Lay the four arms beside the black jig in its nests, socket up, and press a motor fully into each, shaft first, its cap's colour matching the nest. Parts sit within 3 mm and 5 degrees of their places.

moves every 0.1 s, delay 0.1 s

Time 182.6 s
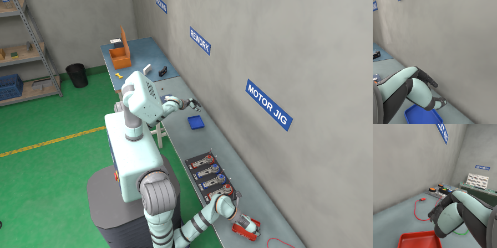C544 R578750348562577510546474415000t518537568i515541605m505537562e479751329 L521729523579561492490500401018t513482605i512439606m505464562e425746487

L500499499
hold
B499503500
B497512500
B495524500
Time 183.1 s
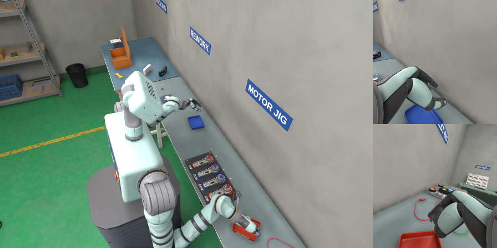C544 R578750348562578510546474415000t518537568i515541605m505537562e479751329 L521729523579561492490500400018t513482605i512439606m505464562e425746488

R496496503499500500500 B493537499
B490547499
B488554499
B488559499
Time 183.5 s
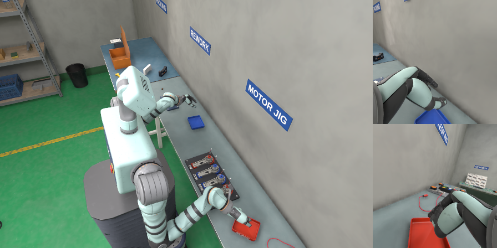C544 R569750360562578510546474415000t518537568i515541605m505537562e470751342 L512729535579561492490500401018t513482605i512439606m505464562e415746500

B488560499
B488558499
B488554499
B490548500
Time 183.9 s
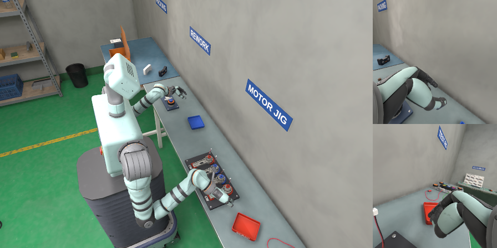C544 R552750382562578510546473415000t518537568i515541605m505537562e454751363 L496730557579561492490500401018t513482605i512439606m505464562e401746522

B492539500
B494528500
B497514499
R502501496
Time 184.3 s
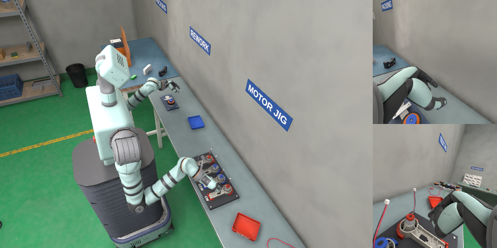C544 R541749397562578509546473415000t518537568i515541605m505537562e444751377 L486730572579561491489500401018t513482605i512439606m505464562e390746536

hold
hold
hold
hold
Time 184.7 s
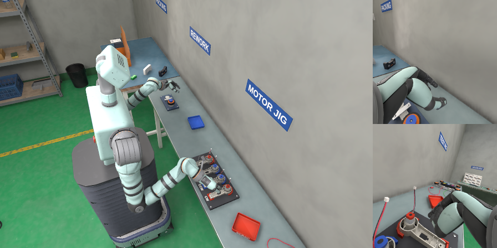C544 R542751396562578510546474415000t518537568i515541605m505537562e443751378 L487729571579561492489500401018t513482605i512439606m505464562e390746537

hold
hold
hold
R507499502
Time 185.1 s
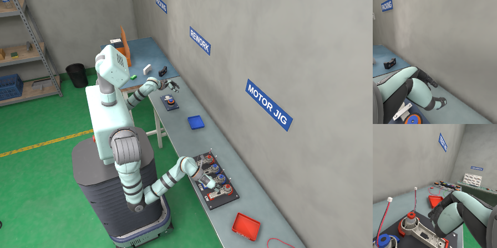C544 R541750397562578509546473415000t518537568i515541605m505537562e443751378 L486730572579561491489500401018t513482605i512439606m505464562e390746537

R512499506
R512498507
R510498506
R506499503
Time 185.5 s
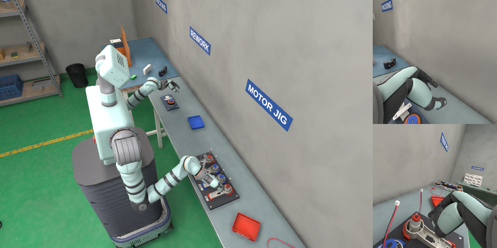C544 R546750399562578509546474415000t518537568i515541605m505537562e447752381 L486730572579561492489500401018t513482605i512439606m505464562e390746537

R503499501
hold
R499498500
hold
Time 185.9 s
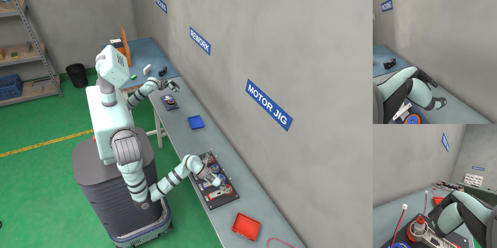C544 R548750400562578509546474415000t518537568i515541605m505537562e449752382 L486729572579561492489500401018t513482605i512439606m505464562e390746537

hold
hold
R504501501
R508503504
R509503505e509499501
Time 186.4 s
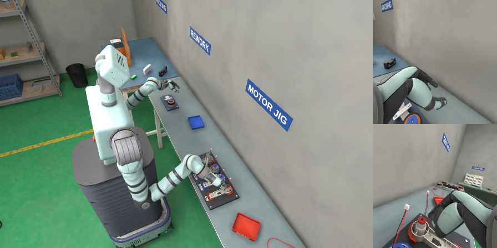C544 R549751400562578509546474415000t518537568i515541605m505537562e450752382 L486729572579561492489500401018t513482605i512439606m505464562e390746537

R508504504500501499500e508499500
R505505502
R501505501
R499504500
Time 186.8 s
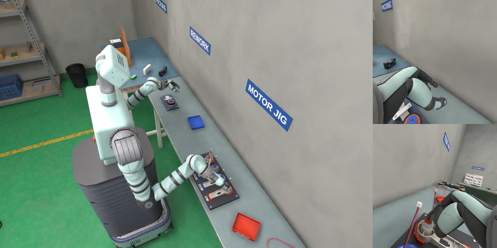C544 R552753402563577509545473415000t518537568i515541605m505537562e453752383 L486730572579561491489500401018t513482605i512439606m505464562e390746537

R499504500
R500503500
R500504501
R500506502i500497499
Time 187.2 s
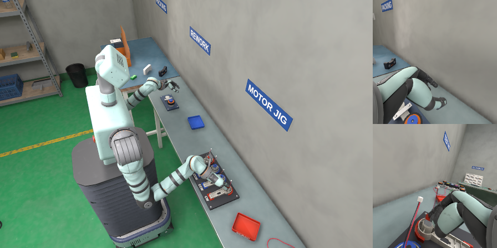C544 R552755402563577509545473415000t518537568i515543605m505537562e453752383 L486729572579561491489500401018t513482605i512439606m505464562e390746537

R500507502
hold
hold
Ri500493498
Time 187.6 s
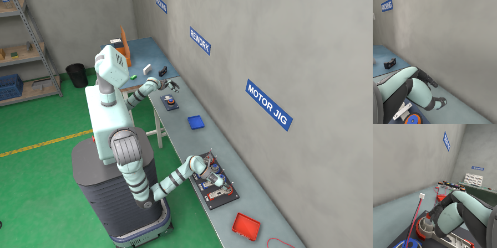C544 R552755403564577508545472415000t518537568i514545606m505537562e452752383 L486730572579561491489500401018t513482605i512439606m505464562e390746537

hold
R501505500i500492497
R501508500i500491497
R502511501i501491497
R502512501i502488496
hold
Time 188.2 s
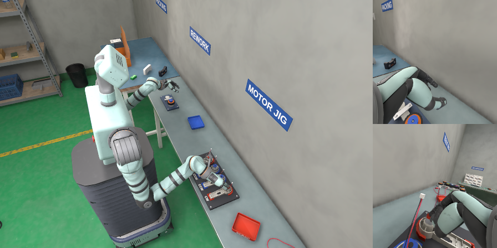C544 R552756403564576508544472415000t518537568i514545606m505537562e453752383 L485729572579561491489500401018t513482605i512439606m505464562e390746537

hold
Ri501492497
R500504501
hold
hold
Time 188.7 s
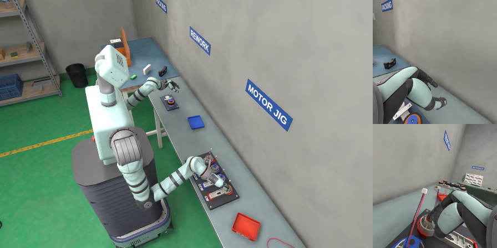C544 R553757403563577508545472415000t518537568i515539604m505537562e452752383 L486729572579561491489500401018t513482605i512439606m505464562e390746537

R500506499
R501508498
R501510499
R501512500
R503512500
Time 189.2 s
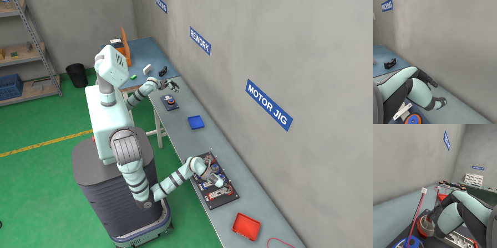C544 R553757403564576509544472415000t518537568i515537604m505537562e452752383 L485729572579561491489500401018t513482605i512439606m505464562e390746537

hold
R502512500i500498499
R501512501
R501512499
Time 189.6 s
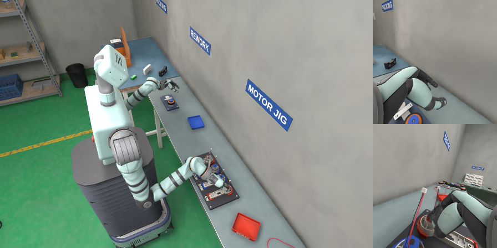C544 R553757403564576509544472415000t518536568i515537604m505537562e452752383 L485729572579561491489500401018t513482605i512439606m505464562e390746537

R501512497
Ri500499499
hold
hold
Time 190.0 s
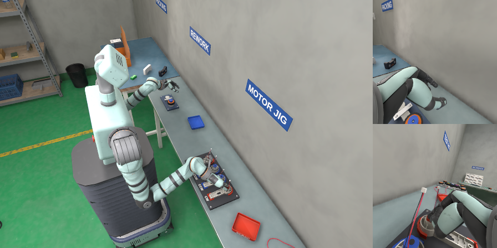C544 R553757403564576509544472415000t518536568i515537603m505537562e452752382 L485730572579561491489500401018t513482605i512439606m505464562e390746537

R499504498i499501500e500500497
R496496497
R490487496
R483480499i499503501e493499497
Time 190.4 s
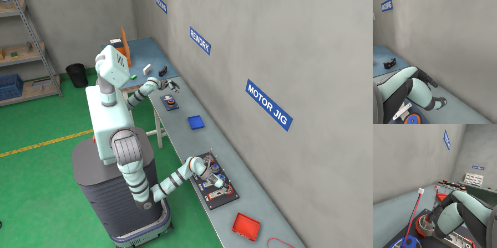C544 R551756402563577509545473415000t518536568i515537603m505537562e452752382 L486730572579561491489500401018t513482605i512439606m505464562e390747537

R481484512e497499498
R483492525e502500505
R488497530i500501501e507501507
R493500528e511500506
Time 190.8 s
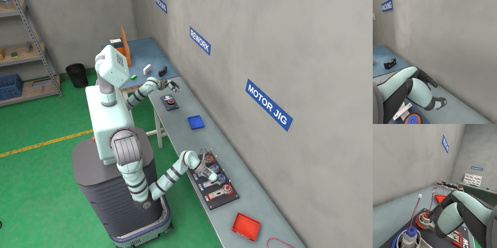C544 R544751409563577509545473415000t518536568i515538604m505537562e450752382 L486729572579561492489500401018t513482605i512439606m505464562e390746537

R501503520i500501501e512499505
R507504511i500502501
R506506504
R503507501
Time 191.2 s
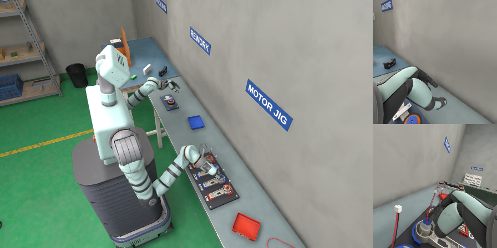C544 R545753417563577508545473415000t518537568i515539604m505537562e455752385 L486729572579561491489500401018t513482605i512439606m505464562e390746537

R501506500
R499504500
R499503501
R499504502
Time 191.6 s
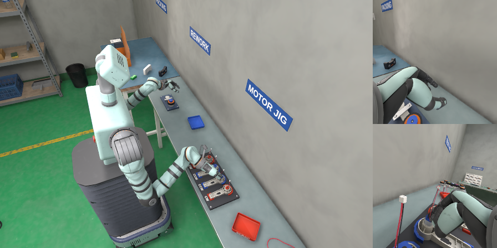C544 R546756417563577509545473415000t518537568i515540605m505537562e455752385 L486729572579561491489500401018t513482605i512439606m505464562e390746537

R500504502
R500504502
Ri499500500
R499501500
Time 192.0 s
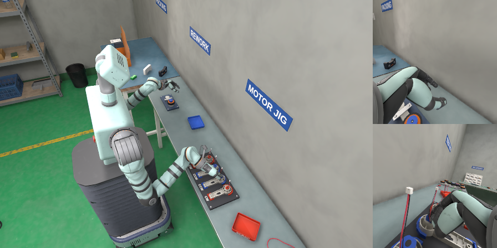C544 R546757418563577509545473415000t518537568i515541605m505537562e455752385 L486729572579561491489500401018t513482605i512439606m505464562e390746537

hold
Ri500498499
R500502499
R501504498
R501507498i500499500
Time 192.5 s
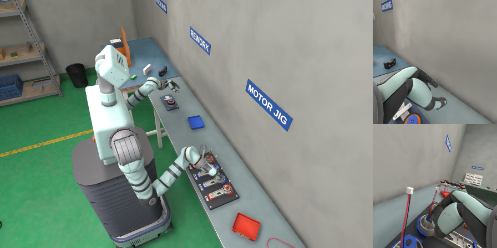C544 R546757418563577509545473415000t518537568i514542605m505537562e455752386 L486730572579561491489500401018t513482605i512439606m505464562e390746537

R501510499
R502512500
R504512499i500497499
R505512499
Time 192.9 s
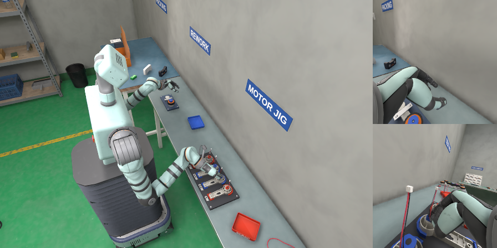C544 R545757418564576508544472415000t518537568i515542605m505537562e455751385 L485729572579561491489500401018t513482605i512439606m505464562e390746537

R504512499
R502512500
R502512500i499498499
R502512498
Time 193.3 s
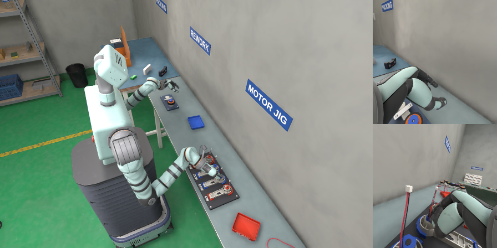C544 R545757418564576508544472415000t518537568i515541605m505537562e455752385 L485729572579561491489500401018t513482605i512439606m505464562e390746537

hold
R501512498i500498499
Ri500498499
hold
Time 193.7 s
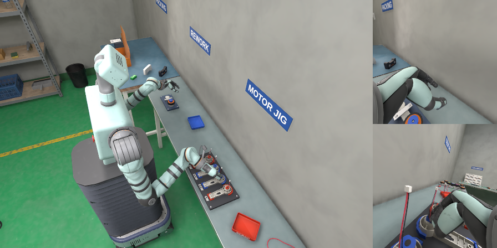C544 R546757418564576509544472415000t518537568i515539604m505537562e455752385 L485729572579561491489500401018t513482605i512439606m505464562e390746537

R501511499
R500504498
R497495498e499500499
R489486498i500498499e495501500
R482480500
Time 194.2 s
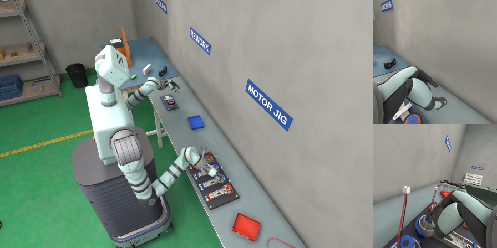C544 R545757418563577509545473415000t518536568i515537603m505537562e455752385 L486730572579561491489500401018t513482605i512439606m505464562e390746537

R481484512i500501500
R484491525
R488496531e500501524
R493498530
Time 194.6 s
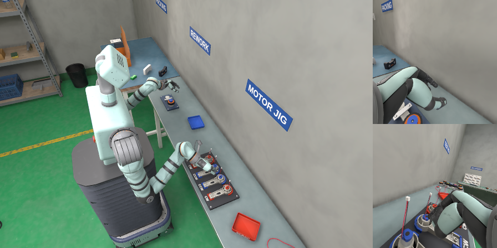C544 R538751423563577509545473415000t518536568i515536603m505537562e451753391 L486729572579561492489500401018t513482605i512439606m505464562e390746537

R501501521
R507504512
R507506505
R503508501
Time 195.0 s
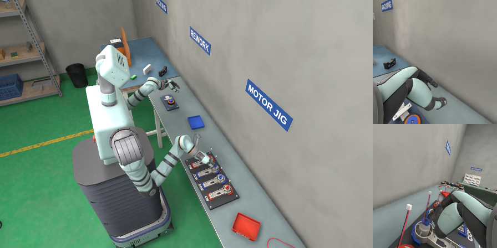C544 R538752433563577508545473415000t518536568i515537603m505537562e453753398 L486730572579561491489500401018t513482605i512439606m505464562e390746537

R501506500
R500504499
R499503500
R500505500
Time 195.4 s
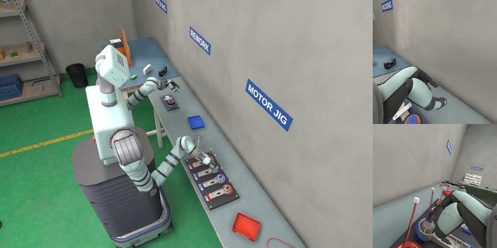C544 R539754434563577509545473415000t518536568i515536603m505537562e453753398 L486729572579561491489500401018t513482605i512439606m505464562e390746537

R501507500i499502501
R501507500i499503501
R501507500
Ri499504501
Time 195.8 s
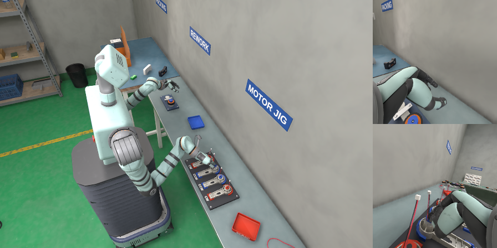C544 R539755434564577509545473415000t518536568i515537603m505537562e453753398 L485730572579561491489500401018t513482605i512439606m505464562e390746537

hold
Ri499505502
hold
R502510499i499506502
R503513500i499506502
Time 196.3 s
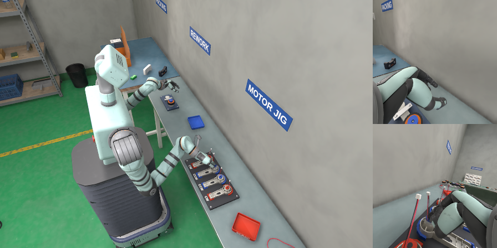C544 R539755435564577509545473415000t518536568i515537604m505537562e453753398 L485729572579561491489500401018t513482605i512439606m505464562e390746537

Ri498507502
hold
hold
hold
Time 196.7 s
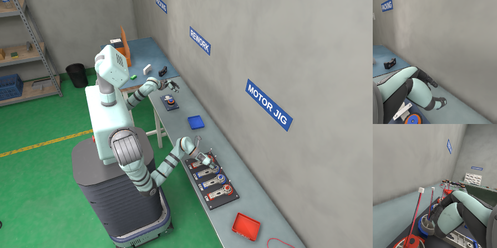C544 R539757435563577509545473415000t518537568i514543605m505537562e453753398 L486730572579561491489500401018t513482605i512439606m505464562e390746537

R501505498i499501500
hold
Ri499500500
R501507497
R501509497
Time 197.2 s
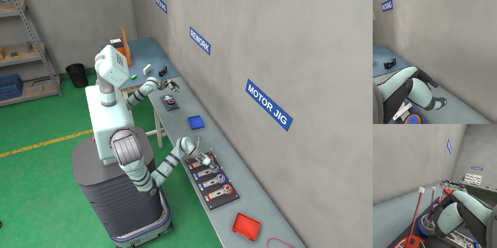C544 R539757435564577509545473415000t518537568i514542605m505537562e453753398 L486729572579561491489500401018t513482605i512439606m505464562e390746537

R501511498i500500499e502500494
R503512498i500499499e503500495
R504513497i500499499
R505513498
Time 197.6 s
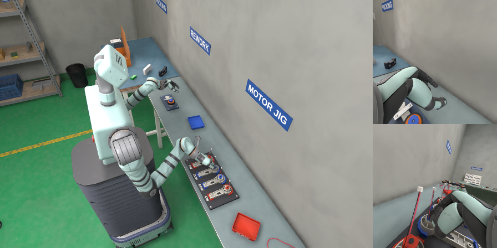C544 R539757435564576509544472415000t518537568i515543605m505537562e454752397 L485729572579561491489500401018t513482605i512439606m505464562e390746537

R503512500i499498499
R502512501
R502512499
R502513497i500496499
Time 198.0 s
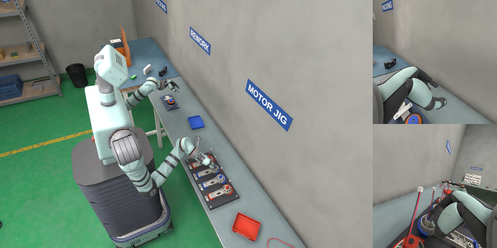C544 R539757435565576509544472415000t518537568i514544605m505537562e454753397 L485729572579561491489500401018t513482605i512439606m505464562e390746537

hold
Ri500496499
hold
Ri499496499
R501511498i499495499
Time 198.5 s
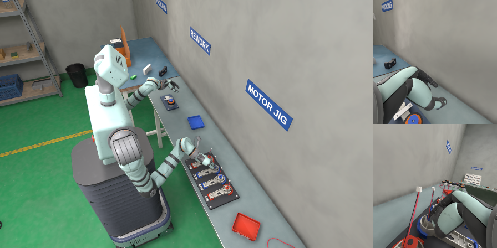C544 R539757434565576509544472415000t518537568i515542605m505537562e454753397 L485729572579561491489500401018t513482605i512439606m505464562e390746537

R500504497
R498496497
R491487497
R482481499i500499500
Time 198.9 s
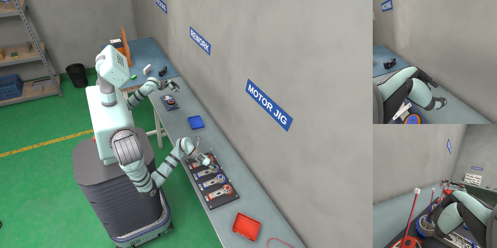C544 R538756434563577509545473415000t518537568i515537604m505537562e453753397 L486730572579561491489500401018t513482605i512439606m505464562e390746537

R480485512i500501500e492500510
R483492525e498499518
R488497530500500500500i499503501e504498519
R493499529e510497515
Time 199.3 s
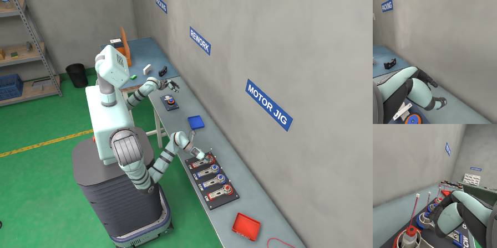C544 R531751441563577509545473415000t518537568i515538603m505537562e449753402 L486729572579561492489500401018t513482605i512439606m505464562e390746537

R501501520e514497509
R507504510e513497505
R507507504e508499501
R503507501
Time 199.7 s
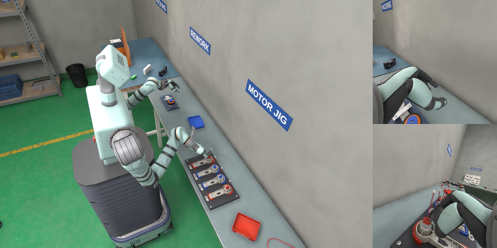C544 R532753449563577509545473415000t518537568i514540605m505537562e454752407 L486729572579561491489500401018t513482605i512439606m505464562e390746537

R500506499
R500504499
R500503500
R500504501
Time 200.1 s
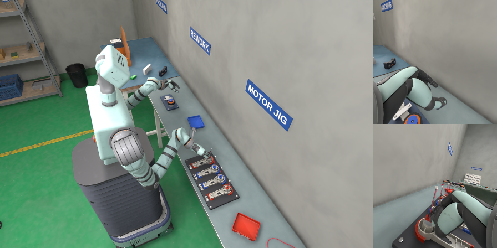C544 R532755449563577509545473415000t518537568i514540605m505537562e455752406 L486729572579561491489500401018t513482605i512439606m505464562e390746537

R500505501i500499500
R500504500
hold
hold
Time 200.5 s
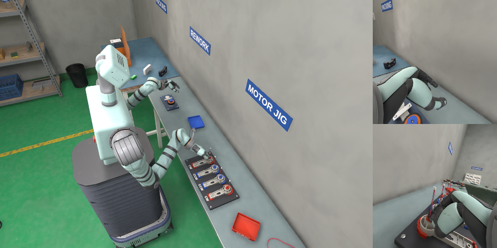C544 R532757450563577509545473415000t518537568i514540605m505537562e455752406 L486729572579561491489500401018t513482605i512439606m505464562e390746537

hold
hold
R500503499
R501506499
R501509499i500501500
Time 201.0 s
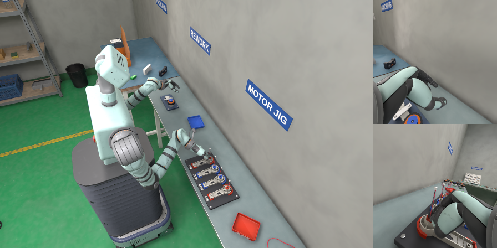C544 R532757450563577509545473415000t518537568i515540604m505537562e455752406 L486729572579561491489500401018t513482605i512439606m505464562e390746537

R502512500
R504512500i499502501
Ri499500500
R504512500
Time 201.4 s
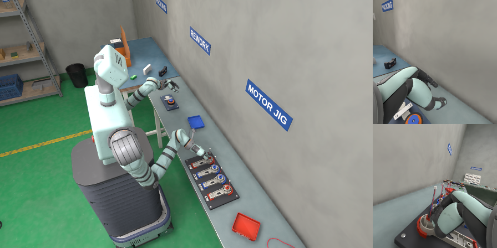C544 R532757450564576509544472415000t518537568i515540604m505537562e455752406 L485729572579561491489500401018t513482605i512439606m505464562e390746537

R503512501i499501500
R502512499
R502512497
hold
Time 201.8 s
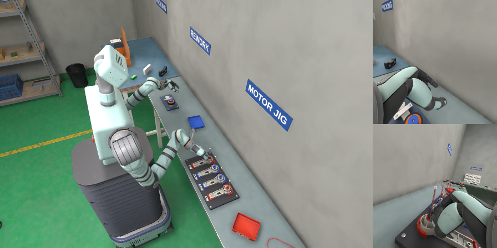C544 R532757450564576509544472415000t518537568i515540604m505537562e455752406 L485729572579561491489500401018t513482605i512439606m505464562e390746537

Ri499501500
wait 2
R500504498
R498496497
R491484494e496500499
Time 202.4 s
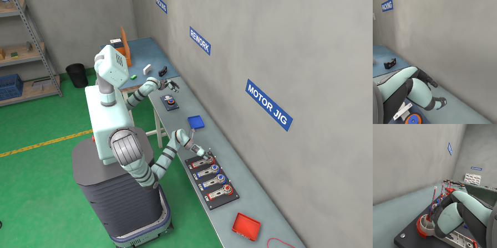C544 R532757450564577509545473415000t518537568i515539604m505537562e455752406 L485730572579561491489500401018t513482605i512439606m505464562e390746537

R483473490i499501500
R477471484i500501500
R476473477i500501500
R482475469i500502501
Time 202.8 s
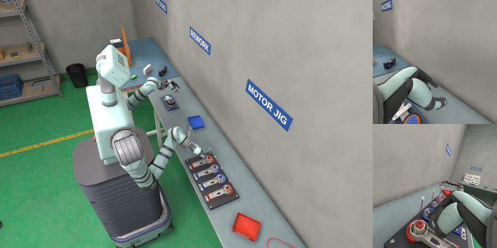C544 R526748446563577510546474415000t518537568i515538604m505537562e450752405 L486729572579561491489500401018t513482605i512439606m505464562e390746537

R489478465e493502480
R492481465i499503501e496501479
R494483468e496501482
R496488477
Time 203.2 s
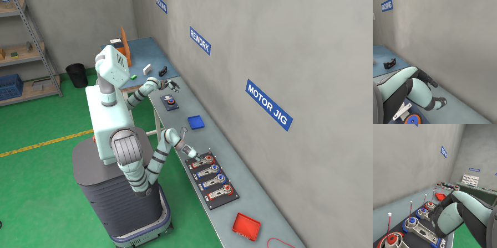C544 R520739432563577510546474415000t518537568i515540604m505537562e446753397 L486729572579561491489500401018t513482605i512439606m505464562e390746537

R497492486
R498495492
R499497496
hold
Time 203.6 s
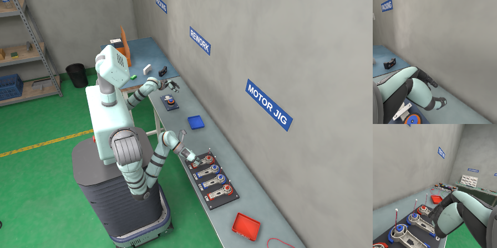C544 R518735425563577509545473415000t518537568i514540605m505537562e445753393 L486729572579561491489500401018t513482605i512439606m505464562e390746537

hold
hold
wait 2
R505505501
R511512503
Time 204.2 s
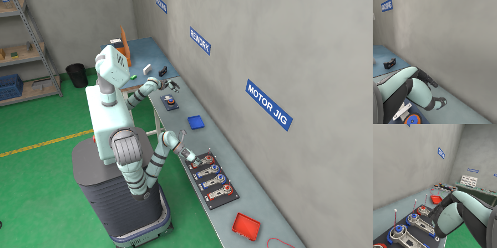C544 R519735424563577509545473415000t518537568i514540605m505537562e445753393 L486729572579561491489500401018t513482605i512439606m505464562e390746537

R518517506
R523522508e514499496
R524524509e517499496
R524524508
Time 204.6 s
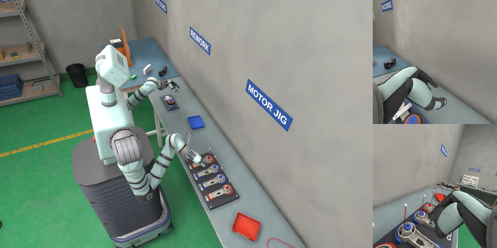C544 R528744428563577509545473415000t518537568i514540605m505537562e449753392 L486730572579561491489500401018t513482605i512439606m505464562e390746537

R522521508
R519516507500499501500
R515512506
R510509504
